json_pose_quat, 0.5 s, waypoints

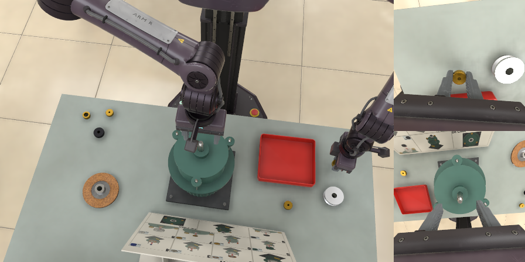R 456 7 310, 0 0 -100, 1 -100 0, 65. L 361 428 39, 0 0 -100, 99 -16 0, 24. Base. Camera 842 75 1178, -42 -8 -90, -16 99 -2
{"right": {"position": [0.456, 0.007, 0.310], "rotation": [0.000, -1.000, -0.007, 0.001], "gripper": 0.065}, "left": {"position": [0.361, 0.428, 0.039], "rotation": [0.000, -0.763, -0.646, 0.000], "gripper": 0.024}, "base": [0.000, 0.000, 0.000]}

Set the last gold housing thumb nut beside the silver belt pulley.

{"right": {"position": [0.456, 0.006, 0.310], "rotation": [0.002, -1.000, -0.010, 0.001]}, "left": {"position": [0.361, 0.426, 0.039], "rotation": [0.000, -0.763, -0.647, 0.000], "gripper": 0.013}}
